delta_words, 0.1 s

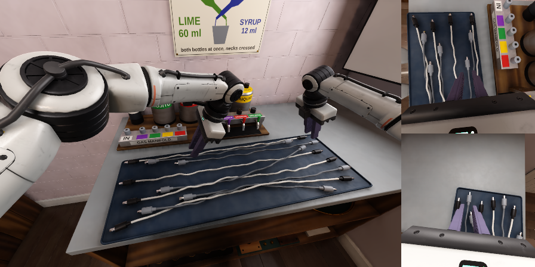R 461 394 470, 42 90 10, 19 1 -98, 25. L -25 387 364, -36 93 7, -22 -15 96, 25. Base. Camera 471, 0 65 76, 100 0 0

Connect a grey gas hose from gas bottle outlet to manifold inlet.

R left 1 down 16 near 3 tipnear 1 L down 19 away 5 cw 1 B500500500
